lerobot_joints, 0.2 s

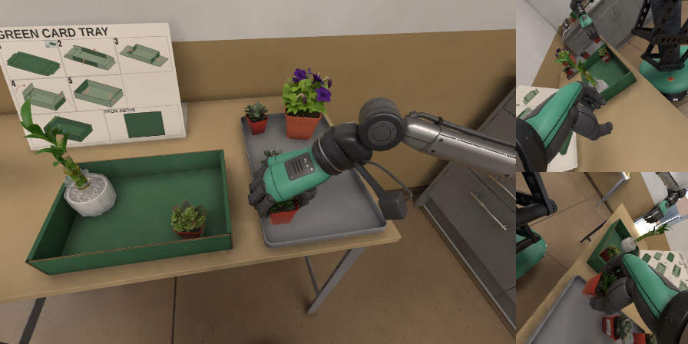R joints 59 66 -58 130 90 -59 -42, 384 -107 905, 20 2 -98, -6 100 1, 45, tips 16 14 124, 21 74 125, 4 74 125, -13 74 122, -27 86 109. L joints 70 61 -38 53 105 -111 -96, 483 471 963, 0 -7 -100, 2 100 -7, 37, tips 15 -21 124, 21 -73 126, 4 -73 125, -12 -73 121, -27 -75 109. Torso joints 233. Base. Head -10 40. Camera 143 -15 1282, 66 -13 -74, -17 -98 2
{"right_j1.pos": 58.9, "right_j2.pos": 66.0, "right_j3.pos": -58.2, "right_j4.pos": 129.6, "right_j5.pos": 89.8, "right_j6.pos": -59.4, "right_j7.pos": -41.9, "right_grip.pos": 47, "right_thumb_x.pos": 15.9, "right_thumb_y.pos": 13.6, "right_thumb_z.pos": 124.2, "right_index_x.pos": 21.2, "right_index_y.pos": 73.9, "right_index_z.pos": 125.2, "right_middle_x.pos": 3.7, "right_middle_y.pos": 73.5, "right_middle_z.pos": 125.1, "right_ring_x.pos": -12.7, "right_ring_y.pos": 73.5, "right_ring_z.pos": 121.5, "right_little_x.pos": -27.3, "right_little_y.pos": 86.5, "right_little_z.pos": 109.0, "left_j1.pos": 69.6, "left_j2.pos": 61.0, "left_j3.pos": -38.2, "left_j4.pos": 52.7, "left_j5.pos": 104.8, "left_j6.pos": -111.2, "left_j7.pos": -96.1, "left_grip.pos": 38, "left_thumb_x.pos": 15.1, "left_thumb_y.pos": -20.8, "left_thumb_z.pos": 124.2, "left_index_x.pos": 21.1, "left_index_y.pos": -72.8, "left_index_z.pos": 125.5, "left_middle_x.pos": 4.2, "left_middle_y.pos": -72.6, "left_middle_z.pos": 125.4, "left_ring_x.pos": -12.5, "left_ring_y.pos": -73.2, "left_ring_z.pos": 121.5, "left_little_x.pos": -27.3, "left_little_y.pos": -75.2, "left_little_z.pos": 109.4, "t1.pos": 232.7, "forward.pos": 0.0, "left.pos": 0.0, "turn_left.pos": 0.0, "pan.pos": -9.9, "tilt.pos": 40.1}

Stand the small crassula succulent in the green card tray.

{"right_j1.pos": 61.5, "right_j2.pos": 60.9, "right_j3.pos": -58.6, "right_j4.pos": 129.1, "right_j5.pos": 87.2, "right_j6.pos": -62.2, "right_j7.pos": -36.8, "right_grip.pos": 31, "right_thumb_x.pos": 14.9, "right_thumb_y.pos": 31.6, "right_thumb_z.pos": 122.2, "right_index_x.pos": 21.0, "right_index_y.pos": 64.5, "right_index_z.pos": 123.4, "right_middle_x.pos": 3.8, "right_middle_y.pos": 67.1, "right_middle_z.pos": 123.4, "right_ring_x.pos": -12.6, "right_ring_y.pos": 71.0, "right_ring_z.pos": 121.0, "right_little_x.pos": -27.3, "right_little_y.pos": 84.4, "right_little_z.pos": 109.0, "left_j1.pos": 69.8, "left_j2.pos": 60.8, "left_j3.pos": -38.3, "left_j4.pos": 52.1, "left_j5.pos": 104.6, "left_j6.pos": -111.3, "left_j7.pos": -96.4, "left_grip.pos": 39, "left_thumb_x.pos": 15.2, "left_thumb_y.pos": -20.7, "left_thumb_z.pos": 124.2, "left_index_x.pos": 21.0, "left_index_y.pos": -72.3, "left_index_z.pos": 125.6, "left_middle_x.pos": 4.2, "left_middle_y.pos": -73.0, "left_middle_z.pos": 125.3, "left_ring_x.pos": -12.2, "left_ring_y.pos": -73.0, "left_ring_z.pos": 121.4, "left_little_x.pos": -27.3, "left_little_y.pos": -75.0, "left_little_z.pos": 109.1, "t1.pos": 232.7, "forward.pos": 0.0, "left.pos": -0.1, "turn_left.pos": 0.0, "pan.pos": -9.9, "tilt.pos": 40.1}
